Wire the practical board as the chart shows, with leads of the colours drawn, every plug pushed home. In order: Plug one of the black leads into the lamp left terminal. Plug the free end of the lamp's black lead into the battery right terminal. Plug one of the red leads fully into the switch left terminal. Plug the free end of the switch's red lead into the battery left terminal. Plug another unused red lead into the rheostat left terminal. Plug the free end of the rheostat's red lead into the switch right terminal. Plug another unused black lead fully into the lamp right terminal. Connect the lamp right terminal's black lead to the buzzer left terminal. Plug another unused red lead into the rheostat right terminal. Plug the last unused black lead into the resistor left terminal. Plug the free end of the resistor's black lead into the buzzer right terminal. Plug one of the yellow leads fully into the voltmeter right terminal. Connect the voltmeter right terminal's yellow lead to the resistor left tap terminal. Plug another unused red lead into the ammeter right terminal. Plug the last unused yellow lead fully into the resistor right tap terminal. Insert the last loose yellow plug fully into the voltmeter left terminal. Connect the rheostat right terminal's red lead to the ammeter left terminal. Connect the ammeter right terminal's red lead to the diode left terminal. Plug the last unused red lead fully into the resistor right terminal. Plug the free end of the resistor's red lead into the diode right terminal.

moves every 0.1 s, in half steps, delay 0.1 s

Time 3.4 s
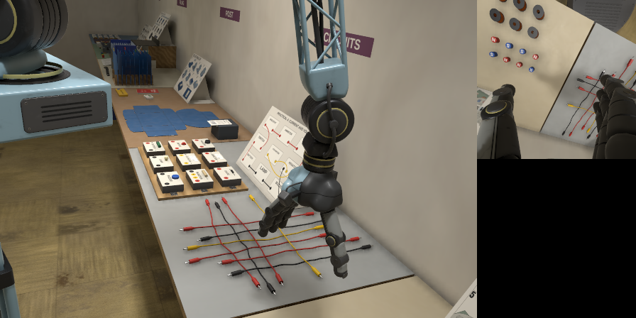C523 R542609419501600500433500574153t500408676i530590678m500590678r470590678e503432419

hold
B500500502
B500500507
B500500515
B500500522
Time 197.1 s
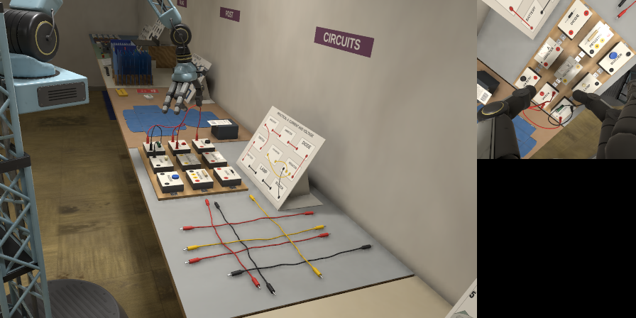C523 R462604635521598498451508413062t500451675i530624657m500537665r470624657e375449625

R594510411477490478500t500510485m500490497
R595506410477490478500t500511488m500494499
R598504410477490478500t500508494m500495500
R597502411478490479500t500506498m500495500
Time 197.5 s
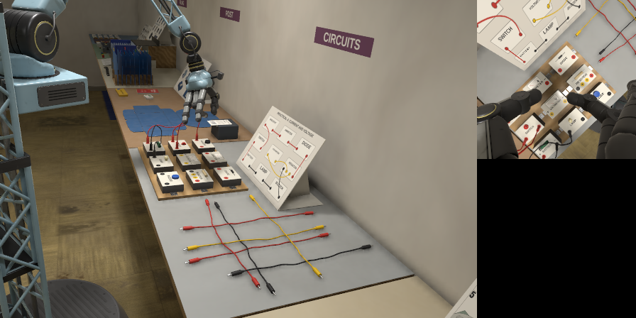C523 R483606616535592484459500409039t500465659i530624657m500527660r470624657e382458631

R597500411480490481500t500505500
R598500410481490482500t500504501
R598502410483490483500t500505501
R597502411484490484500t500502500m500498499
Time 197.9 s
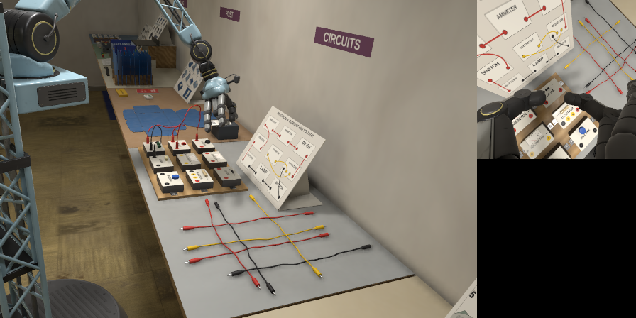C523 R503606597548584475465491407029t500471658i530624657m500523660r470624657e394465632

R598502410487490484500t500506498i500497503m500491496r500496504
R598500410489490485500t500502500i500501500m500499500r500501500
R596502408490488487500t500502500i500500501m500498500r500499500
R596500408490488487500t500501501i500501499m500504502r500501499
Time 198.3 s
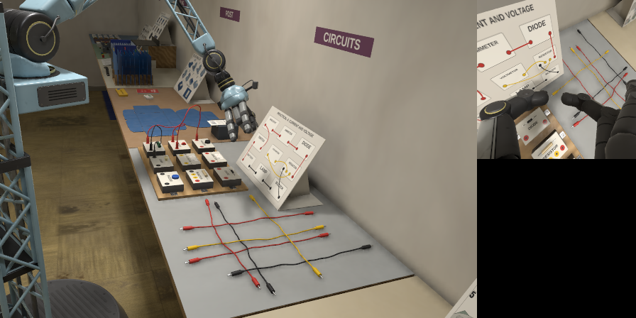C523 R524606578557577471471485405020t500475657i530624657m500518658r470624658e413469623

R596500408492488488500r500502498e597508427
R597500411495488491500i500501498m500503501r500505496e592510423
R594502411496488492500i500504496e587508416
R591502415499488492500i500503497r500502498e583510413
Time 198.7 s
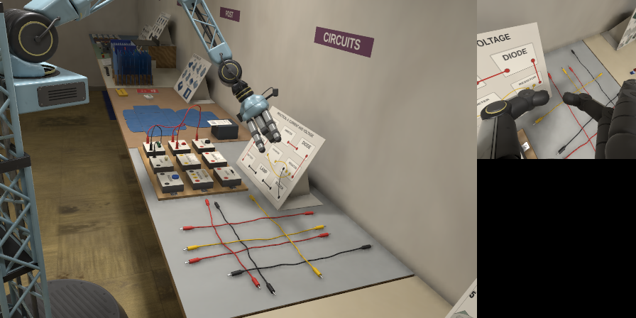C523 R544606559565571471478481404023t500476658i530621660m500521660r470624658e432472608

R590500416499488492500i500503497e580510406
R587502419501486493500e575506396
R583502421502486494500i500503497
R581504421502488494500i500503497
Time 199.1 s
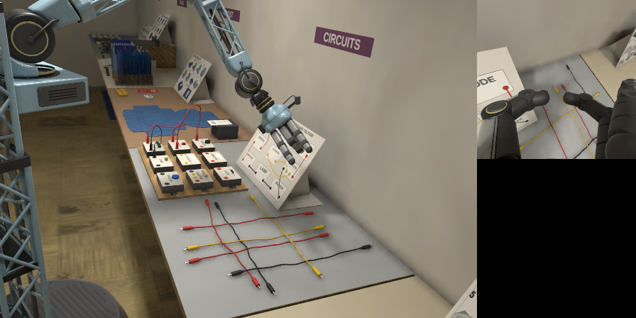C523 R563607542570567476486481403023t500476658i530619662m500522660r470625657e447474588

R581506424502488494500i500503497
R578514427502488494500i500503497
R577532429504488495500i500503497e558540382
R573552431505488494500i500503497e557558387
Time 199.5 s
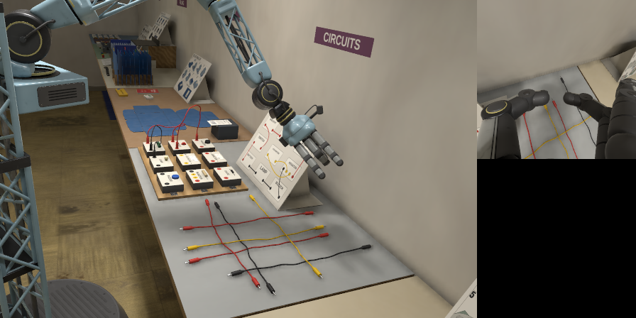C523 R580609526574565482493482402023t500476658i530617664m500522660r470625657e459480565

R564578439504488495500i500504496e554578400
R552598450504490495500
R543612458504492495500i500506495
R539620462504494495500
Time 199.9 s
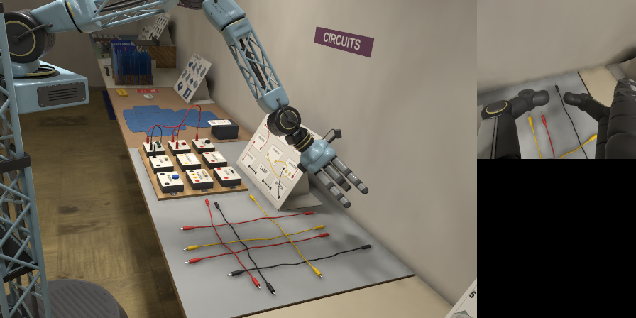C523 R592626514577563489500484401023t500476658i530615665m500522660r470625657e470499547

R532618467501494496500
R527610473501494496500i500505496e523618457
R519592480i500505496e514600467
R513572485503498497500i500505496e506578477
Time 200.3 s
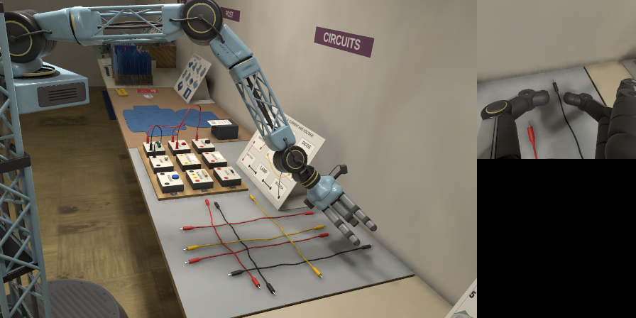C523 R599650507578562493503484401023t500476658i530619662m500522660r470625657e475522537

R508546494i500504496
R501528498i500503497
R499510502
R499504502500500500500
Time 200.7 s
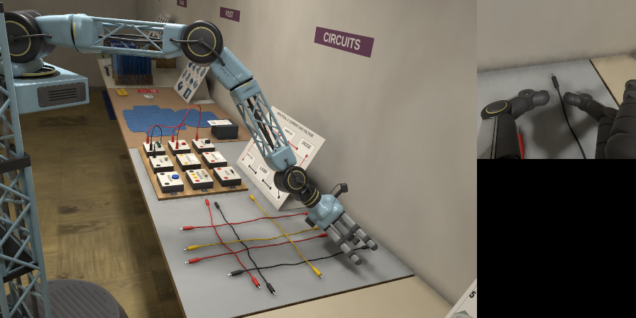C523 R601659506579561494504485401023t500476658i530624658m500522660r470625657e475530536

hold
hold
R507502501t500499500m500502500
R516506500500502500500
R526512500500504500500m500501500
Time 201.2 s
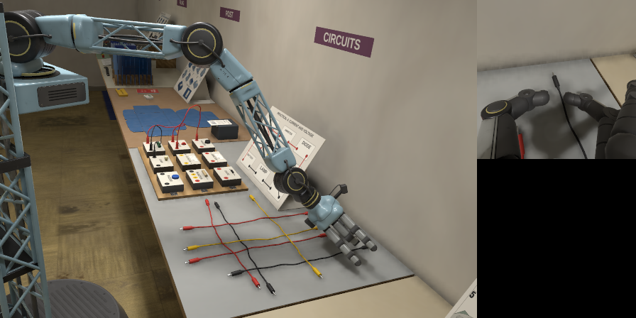C523 R602660506579561494503485401024t500476658i530624657m500523660r470625657e475532535

R536514501500506500500t500499500
R538518501500506500500
R536522501
R526524500498504499500
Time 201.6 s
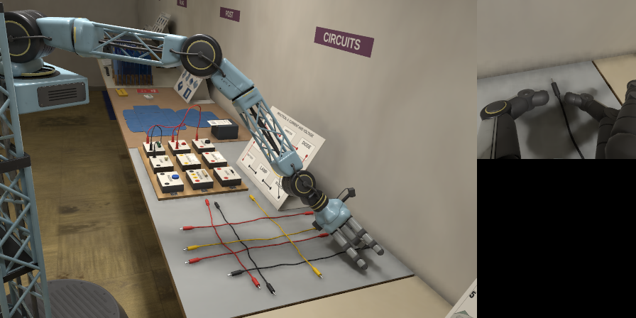C523 R609663506578561491500485401026t500475658i530624657m500523660r470625657e475542534

R516522500
R506516502
R500514500500500500500
hold
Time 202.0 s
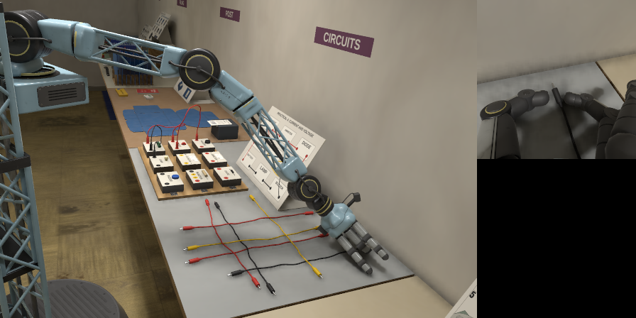C523 R612666506579561490498485401025t500476657i530624657m500523660r470625657e474548533

hold
R496512492t500497502
R495512488
hold
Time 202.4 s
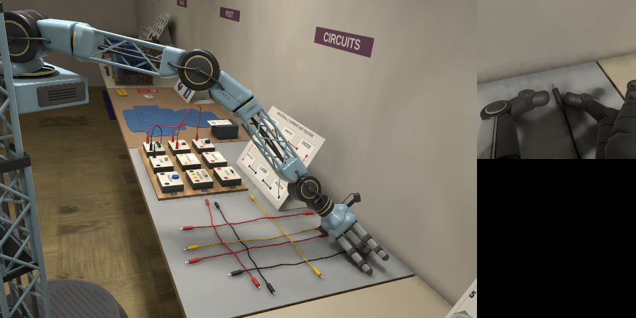C523 R612666506579561490499486401026t500475657i530624657m500523660r470625657e474547532

hold
Rt500499502
hold
Rt500501501m500498500
Rt500505500m500495500
hold
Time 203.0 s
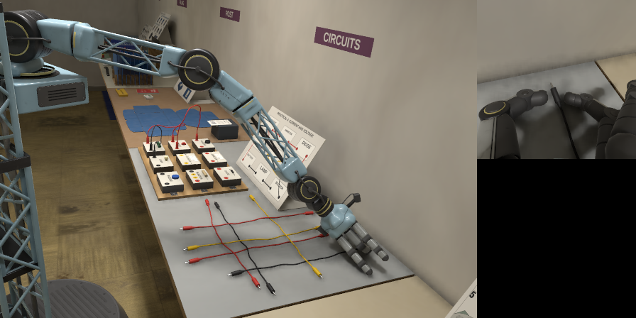C523 R612666505579561490498486401025t500474658i530624657m500522660r470625657e474547532

Rm500495500
Rt500503500m500495500
Rt500503500m500495500
Rt500503500m500495500
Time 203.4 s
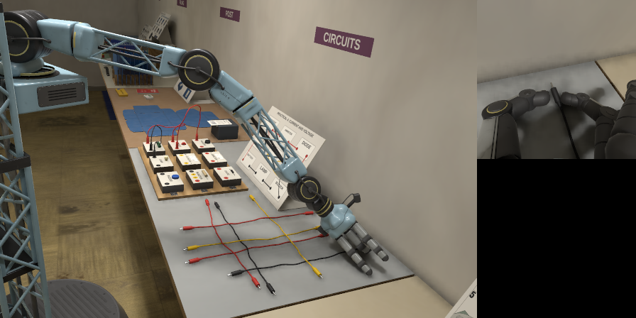C523 R612666505579561490498486401015t500478657i530624657m500516660r470625657e474547532

Rt500504501m500495500
Rt500504501m500501500
Rt500504501m500502500
Rt500504500
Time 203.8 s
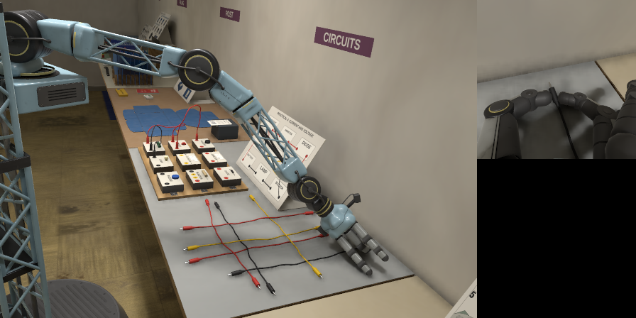C523 R612666505579561490498486401010t500481658i530624657m500514660r470625657e474547532

Rt500504500
Rt500504500
Rt500504500
Rt500504501
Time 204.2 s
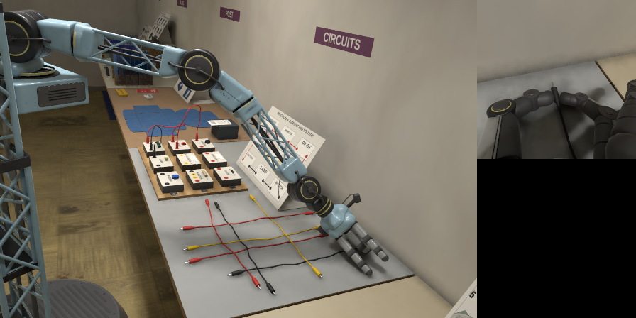C523 R612666505579561490498486401008t500484657i530624657m500515660r470625657e474547532

Rt500504501
Rt500501499i500499501m500494497r500499501
Rt500506495i500494505m500485491r500494505
Rt500512491i500493506m500477485r500493506
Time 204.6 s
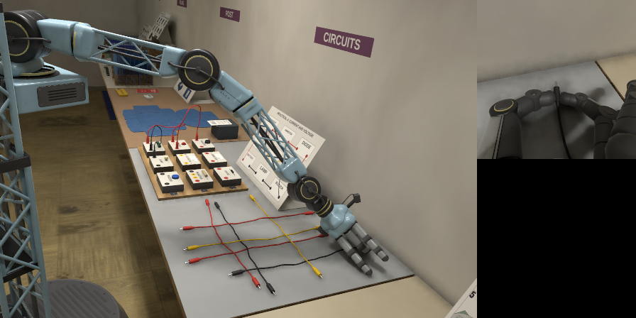C523 R612666505579561490498486401005t500486657i530623658m500514659r470624657e474547532

Rt500514491i500492506m500477485r500493506
Rt500516490i500492506m500476485r500492506
Ri500492506
Ri500492505r500492506
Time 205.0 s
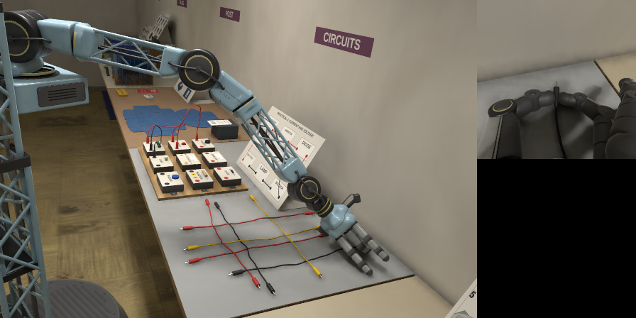C523 R612666505578561489498485401005t500485658i530613666m500513659r470621660e474547533

Ri500492505r500492506
Ri500492505
Ri500492505m500477485
R498504499i500492505r500492506
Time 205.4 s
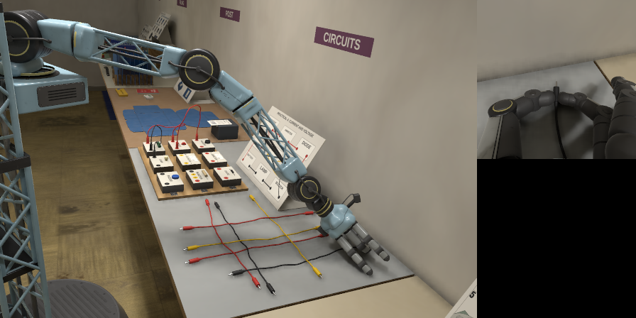C523 R612666505578561489498484401005t500485658i530604672m500513659r470620661e474547534

R497494497
R494472498504496495500
R490444497506490492500t500516489r500492506e506436477
R482418490510484488500r500492505
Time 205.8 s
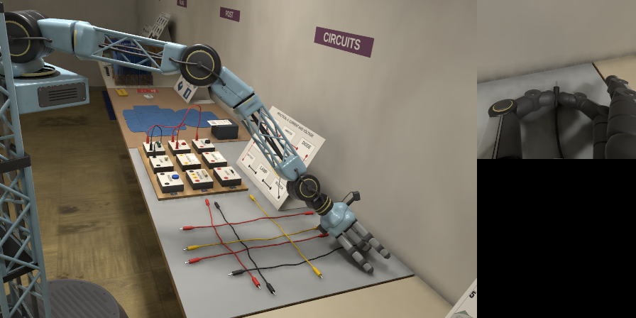C523 R611661504580559492501486401004t500485658i530598675m500513660r470613666e475540532

R476400488511478483500r500492505
R470388486515474481500r500492505
R467382486518470478500r500492505
R464380484521468478500r500492504e475416404
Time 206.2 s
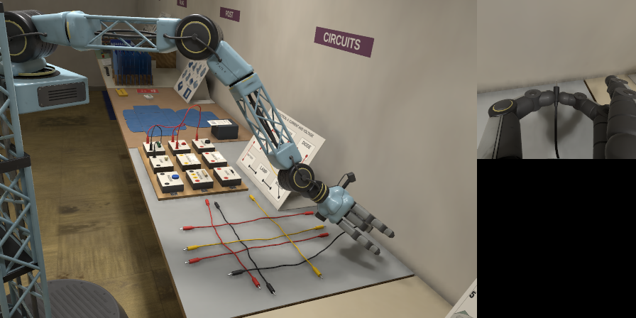C523 R605638502587548511516493401004t500485658i530598675m500513660r470603672e473518517

R460382483519468477500r500493504e472428415
R454384483518474476500e470432426
R448386481519480474500m500477486r500496502e468436438
R445386478517484473500
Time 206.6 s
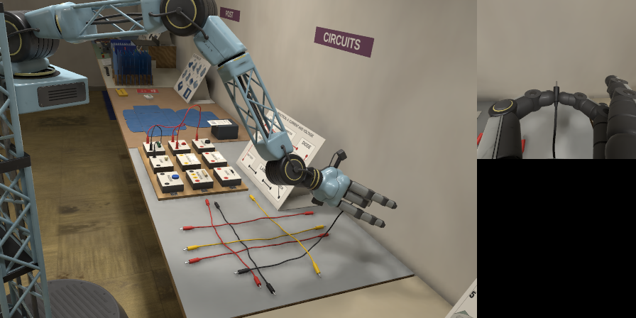C523 R596614499591530530531501405004t500485658i530598675m500513660r470596676e467503503

R443390478514488473500
R441390477513492472500
R441390477513492472500
R443392478513492472500
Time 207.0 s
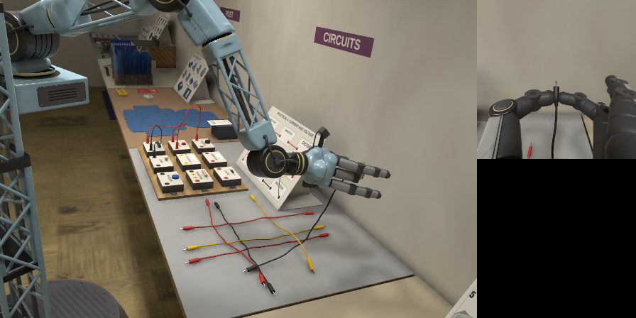C523 R584591494592509537537502407004t500486658i530598675m500513660r470594677e459490494

R444392480514492473500
R450390482513492475500
R459388487511490478500
R471388491508488484500
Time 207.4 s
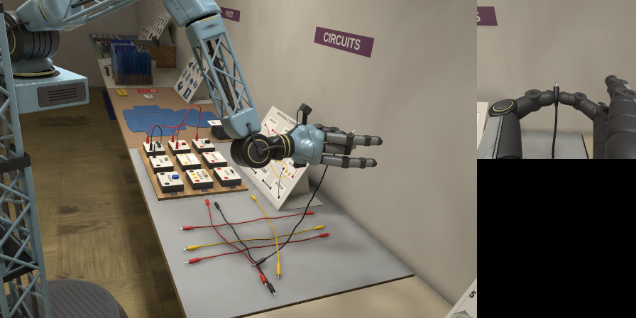C523 R573568491591491541542503409004t500486658i530598675m500513660r470594677e452479488

R480392496507488488500
R486400499506490489500
R490416500504492493500
R494440501504494495500t500515489m500479487
